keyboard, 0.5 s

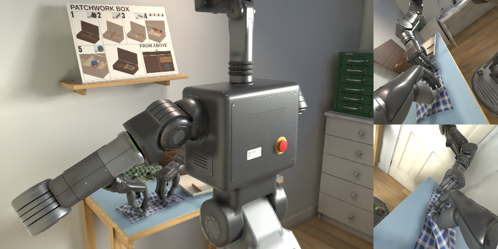R -82 575 1111, -14 98 -12, -74 -19 -64, 0, tips 16 45 121, 23 58 124, 6 55 123, -10 43 56, -22 42 51. L -168 575 1031, 14 98 12, -72 18 -67, 0, tips 16 -43 123, 24 -57 125, 6 -55 124, -10 -43 56, -22 -42 51. Base. Camera 604, 0 26 97, 100 2 0

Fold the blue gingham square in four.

R> f11 s1 i2 q1 l2 L> d2 f10 s2 k2 q1 j2 thumb 1 -1 -1
